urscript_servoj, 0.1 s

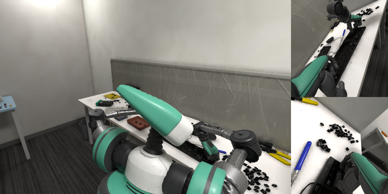R joints 122 16 -116 77 97 -102 162, 583 -127 13, 5 7 -100, -27 -96 -8, 3, tips 18 34 106, 18 59 107, 7 45 65, -10 43 57, -22 41 52. L joints 121 70 -100 114 97 -53 -3, 545 196 86, 0 -1 -100, -70 71 0, 27, tips 17 -18 107, 17 -75 108, 6 -43 74, -10 -40 66, -21 -39 59. Torso joints 108. Base. Camera -279 -254 702, 76 56 -33, 58 -81 -1
servoj([2.1297, 0.2858, -2.0299, 1.3501, 1.6881, -1.7757, 2.8298]) # right
rq_move(246) # right
set_thumb([0.018, 0.034, 0.106]) # right
set_index([0.018, 0.059, 0.107]) # right
set_middle([0.007, 0.045, 0.065]) # right
set_ring([-0.010, 0.043, 0.057]) # right
set_little([-0.022, 0.041, 0.052]) # right
servoj([2.1093, 1.2270, -1.7384, 1.9887, 1.6872, -0.9260, -0.0467]) # left
rq_move(184) # left
set_thumb([0.017, -0.018, 0.107]) # left
set_index([0.017, -0.075, 0.108]) # left
set_middle([0.006, -0.043, 0.074]) # left
set_ring([-0.010, -0.040, 0.066]) # left
set_little([-0.021, -0.039, 0.059]) # left
set_torso([0.108])
set_base([0.000, 0.000, 0.0000])

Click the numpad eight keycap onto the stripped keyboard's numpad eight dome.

servoj([2.1288, 0.2840, -2.0304, 1.3472, 1.6879, -1.7762, 2.8279]) # right
rq_move(253) # right
set_thumb([0.018, 0.035, 0.106]) # right
set_index([0.018, 0.058, 0.107]) # right
set_middle([0.007, 0.044, 0.065]) # right
set_ring([-0.010, 0.042, 0.057]) # right
set_little([-0.021, 0.040, 0.053]) # right
rq_move(183) # left
set_thumb([0.016, -0.018, 0.107]) # left
set_ring([-0.010, -0.041, 0.065]) # left
set_base([0.000, 0.000, 0.0002])
